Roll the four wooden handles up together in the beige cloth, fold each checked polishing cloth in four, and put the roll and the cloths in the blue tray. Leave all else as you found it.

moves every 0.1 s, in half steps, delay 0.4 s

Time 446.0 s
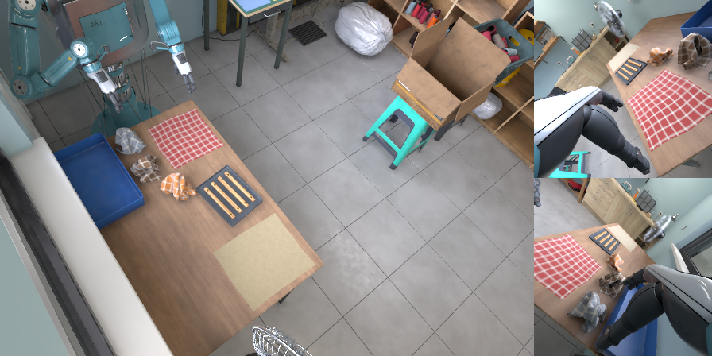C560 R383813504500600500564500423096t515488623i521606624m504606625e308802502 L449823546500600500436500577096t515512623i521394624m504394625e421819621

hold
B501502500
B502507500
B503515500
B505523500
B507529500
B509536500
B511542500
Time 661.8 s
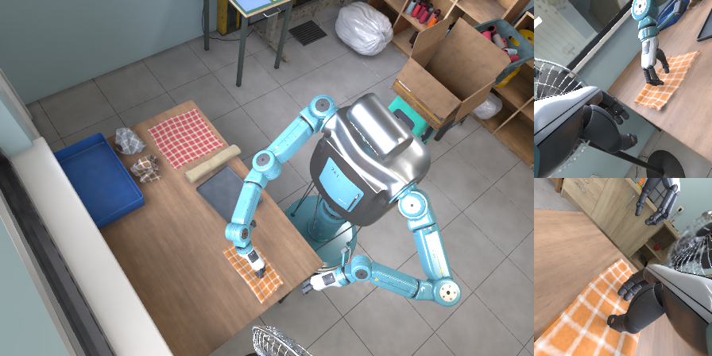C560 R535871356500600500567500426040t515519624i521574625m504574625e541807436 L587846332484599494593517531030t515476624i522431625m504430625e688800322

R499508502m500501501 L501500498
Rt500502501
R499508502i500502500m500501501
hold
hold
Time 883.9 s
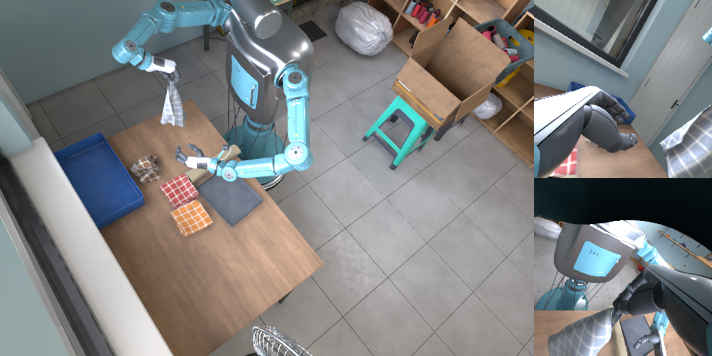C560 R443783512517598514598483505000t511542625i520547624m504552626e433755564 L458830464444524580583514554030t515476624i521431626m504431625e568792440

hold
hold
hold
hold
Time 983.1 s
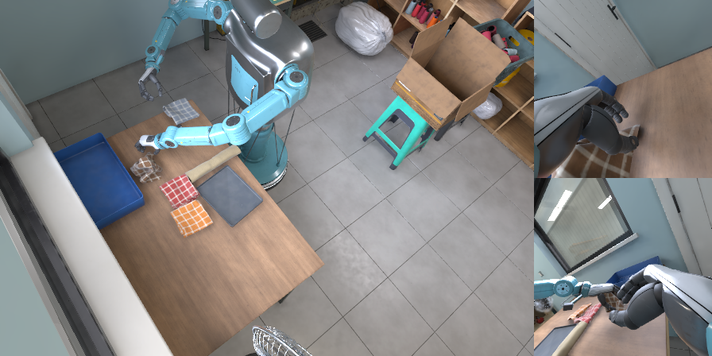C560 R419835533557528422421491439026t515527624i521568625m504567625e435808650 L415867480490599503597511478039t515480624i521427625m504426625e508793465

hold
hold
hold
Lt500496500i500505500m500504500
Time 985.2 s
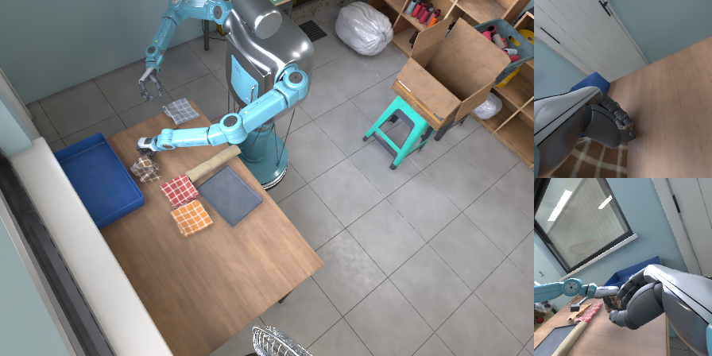C560 R419835533557528422421491439026t515527624i521568625m504567625e435808650 L414871480493600502597507475006t515467625i521448626m504444625e506797469

L500504500t500491499m500505500
Lm500501500
L500502500t501486496i499508497m500503498
Lt502478492i498513494m501506496
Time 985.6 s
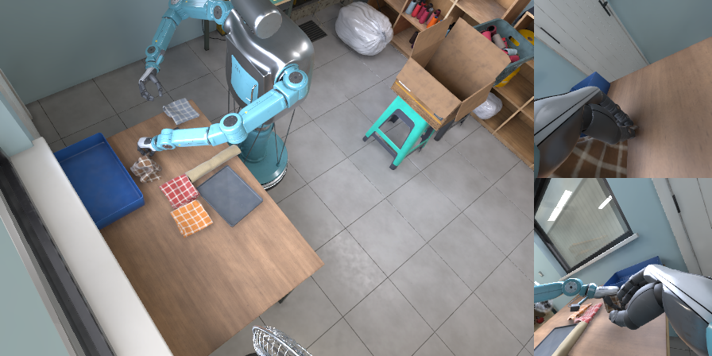C560 R419835533557527422421491439026t515527624i521568625m504567625e435808650 L414871480493600502597507475000t515465626i522450626m504449626e506797469

Lt502474490i497517493m501508496
hold
L500502500
L500504500
hold
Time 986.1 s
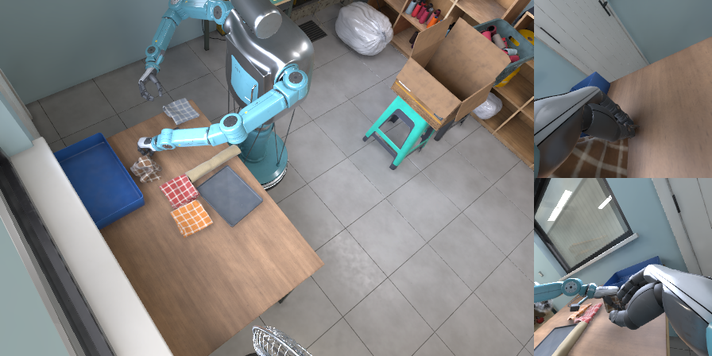C560 R419835533557527422421491439026t515527624i521568625m504567625e435808650 L414871480493600502597507475000t516463626i522450626m504450626e506797469

hold
L500502500
hold
hold
hold
L500504500
hold
hold
L500502500
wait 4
L500504500
hold
hold
L504486498507496500500
L508470495514494499500
L507460492516494500500
L508462495516494500500
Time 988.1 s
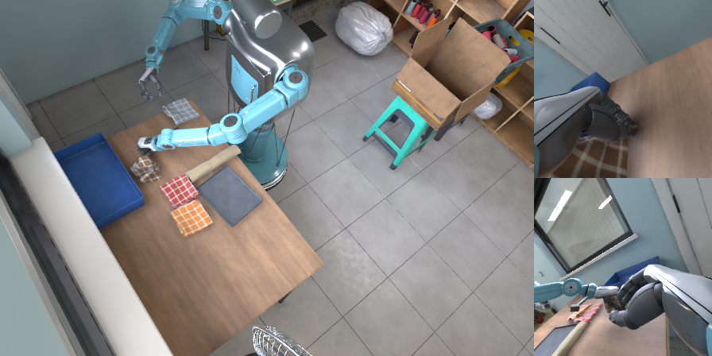C560 R419835533557527422421491439026t515527624i521568625m504567625e435808650 L414871480493600502597507475000t515463626i523450625m505450626e506797469

L509462496516494500500
L509462496518494501500
L508462495521492501500
L509466496522492499500
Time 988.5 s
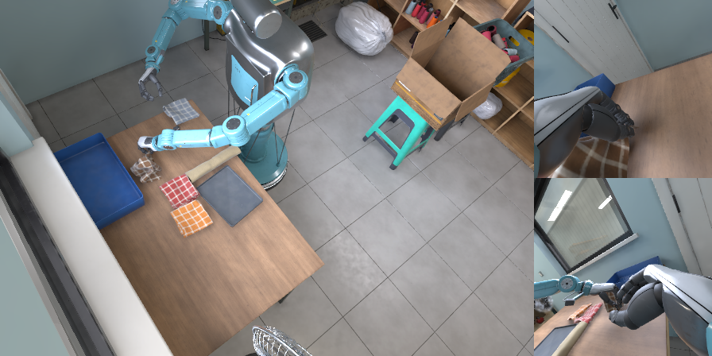C560 R419835533557527422421491439026t515527624i521568625m504567625e435808650 L416864480493599512598509481000t515463626i523451625m505450626e510795464

L509466496524492498500
L511464497526492499500
L512464496528490500500e523496481
L512462496528490500500
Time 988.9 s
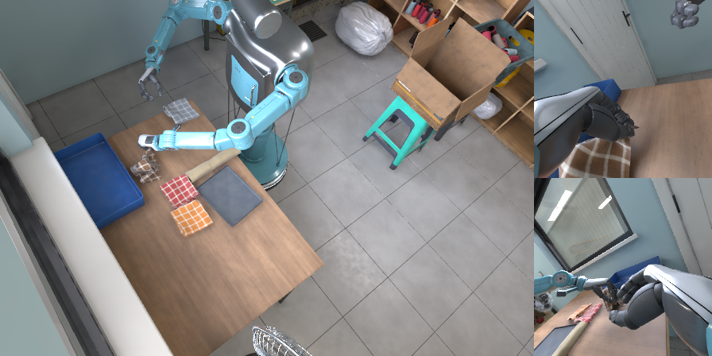C560 R419835533557527422421491439026t515527624i521568625m504567625e435808650 L418856479492596526598512487000t515463626i523451625m505450626e514793459

L514458497528490500500
L515458498531490500500
L517452499531490500500
L522446499529490501500
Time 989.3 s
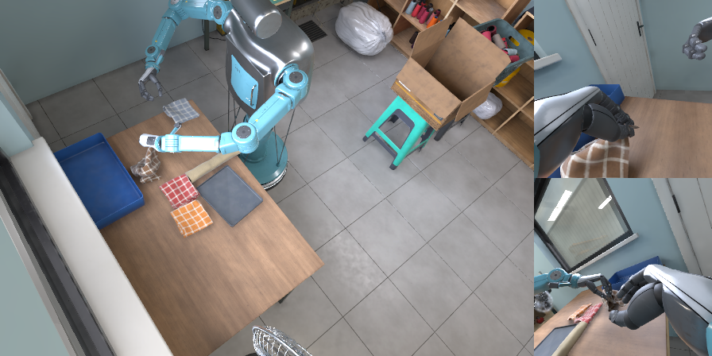C560 R419835533557527422421491439026t515527624i521568625m504567625e435808650 L420847479489589544599514497000t515463626i523451625m505450626e519792455

L525440497529490501500
L528440496529490501500
L529438499529490501500e543486475
L531436500527490502500
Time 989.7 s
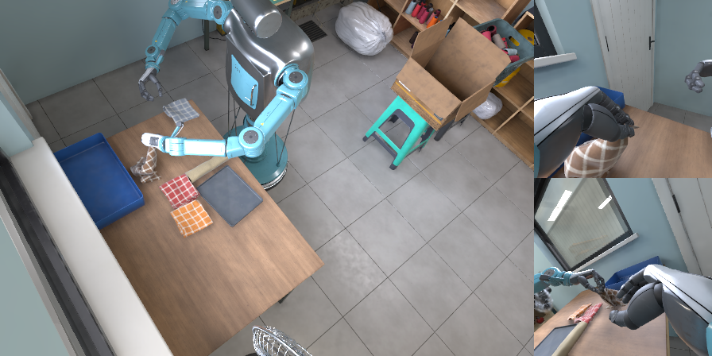C560 R419835533557527422421491439026t515527624i521568625m504567625e435808650 L424836480485578561599513508000t515463626i523451625m505450626e526792450

L532436501527490502500
L531436500528492500500
L528440500528492500500
L524442503525492501500
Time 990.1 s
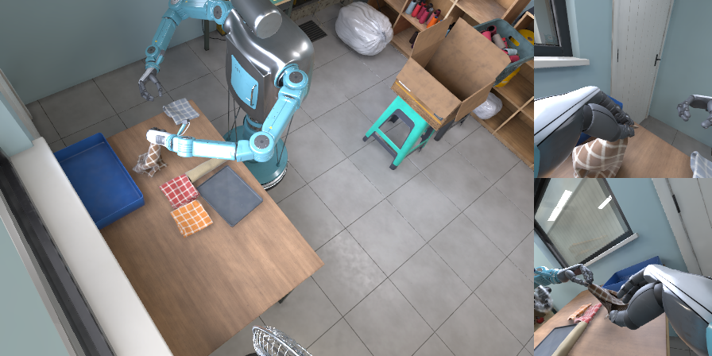C560 R419835533557527422421491439026t515527624i521568625m504567625e435808650 L430823480478564574598512518000t515463626i523451625m505450626e535790445

L523446505519494500500
L520448505514496499500e524474491
L517450503513496498500e519472493
L516454505513498498500e518476494
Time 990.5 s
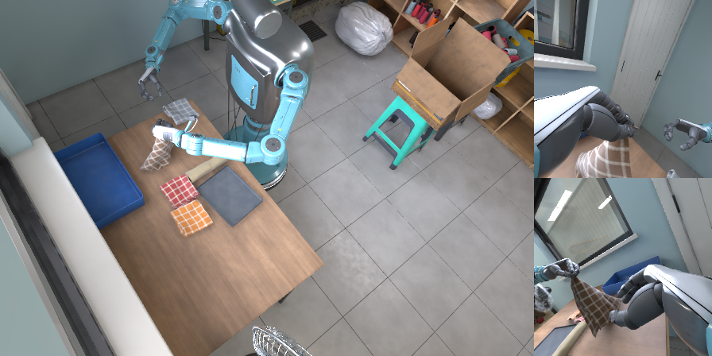C560 R419835533557527422421491439026t515527624i521568625m504567625e435808650 L436809480473548583596508527000t515462626i523451625m505450626e544788441

L514458504510498499500e515480495
L514458504510498499500
L512462503510498499500
L511462505510498499500
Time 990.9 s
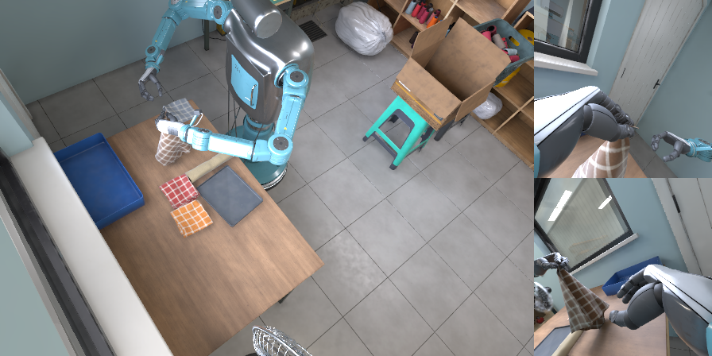C560 R419835533557527422421491439026t515527624i521568625m504567625e435808650 L440798481470540587595505530000t515462626i523451625m505450626e549782440

L511464505508496498500
L510468506508498498500
L505480503
hold
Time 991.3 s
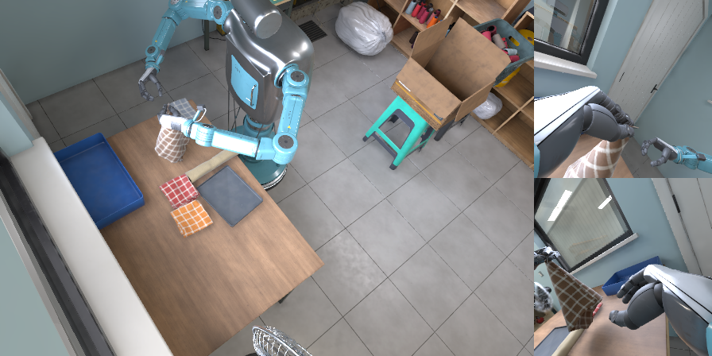C560 R419835533557527422421491439026t515527624i521568625m504567625e435808650 L442789482469533589595502532000t515462626i523451625m505450626e552779439

hold
hold
hold
hold
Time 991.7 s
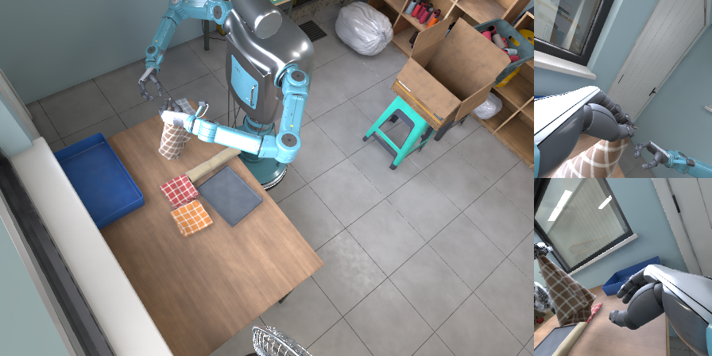C560 R419835533557527422421491439026t515527624i521568625m504567625e435808650 L443784483468531590594500533000t515462626i523451625m505450626e553777439

hold
L500500500500498500500
hold
hold
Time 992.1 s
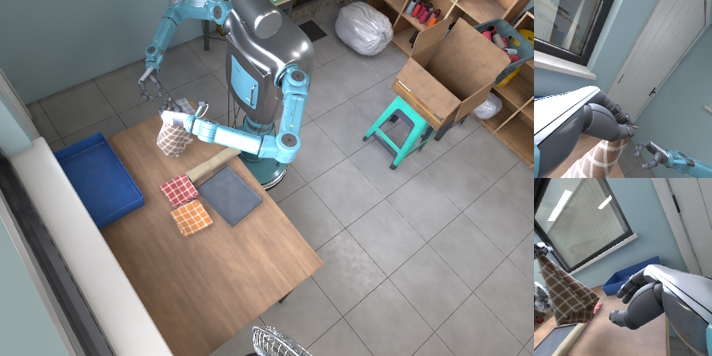C560 R419835533557527422421491439026t515527624i521568625m504567625e435808650 L443784483469531590594500533000t515462626i523451625m505450626e553777439

hold
hold
hold
hold
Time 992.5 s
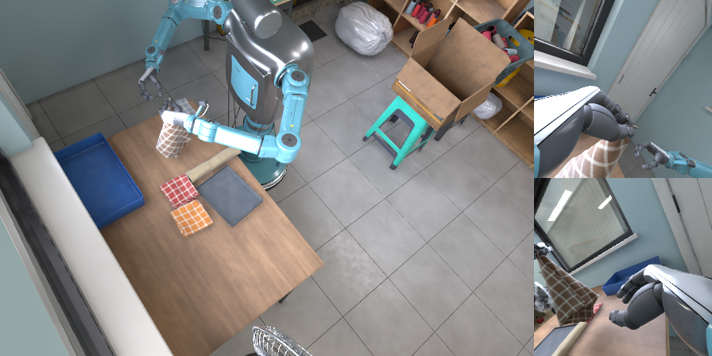C560 R419835533557527422421491439026t515527624i521568625m504567625e435808650 L443784483468531590594500534000t515462626i523451625m505450626e553776439

hold
hold
hold
hold
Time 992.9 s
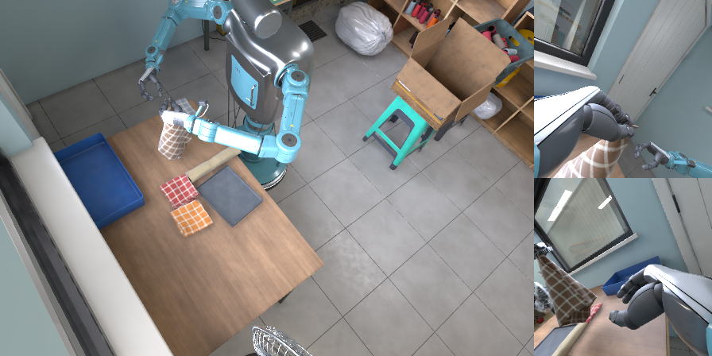C560 R419835533557527422421491439026t515527624i521568625m504567625e435808650 L443784483468531590594500534000t515462626i523451625m505450626e553776439

hold
hold
hold
hold
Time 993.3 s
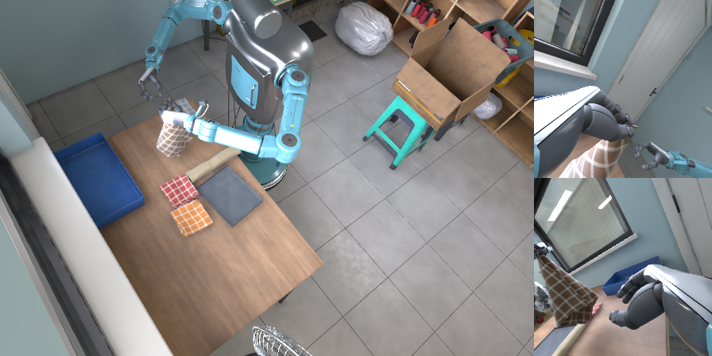C560 R419835533557527422421491439026t515527624i521568625m504567625e435808650 L443784483468531590594500534000t515462626i523451625m505450626e554776439

hold
hold
hold
hold
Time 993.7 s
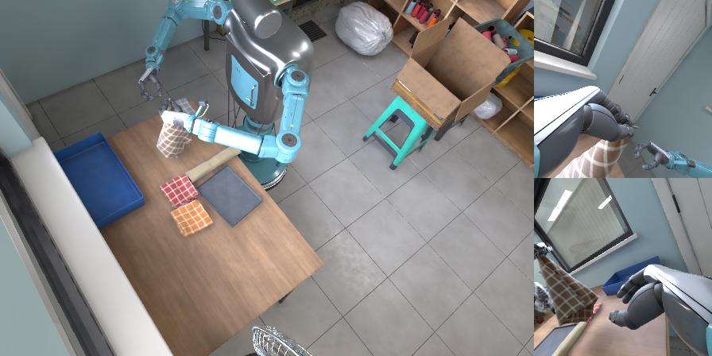C560 R419835533557527422421491439026t515527624i521568625m504567625e435808650 L443784483468531590594500534000t515462626i523451625m505450626e554776439

hold
hold
hold
hold
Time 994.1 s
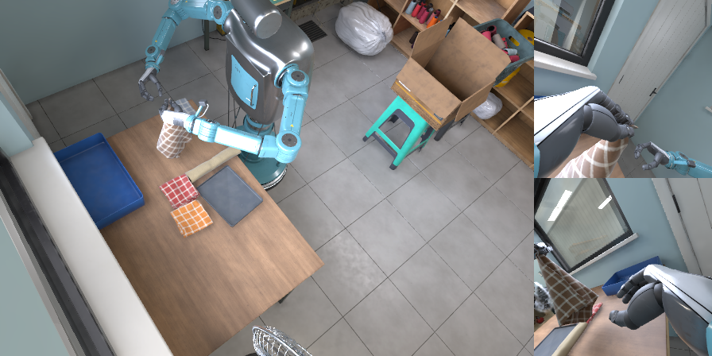C560 R419835533557527422421491439026t515527624i521568625m504567625e435808650 L443784483468531590594500534000t515462626i523451625m505450626e553776439

hold
hold
hold
hold
hold
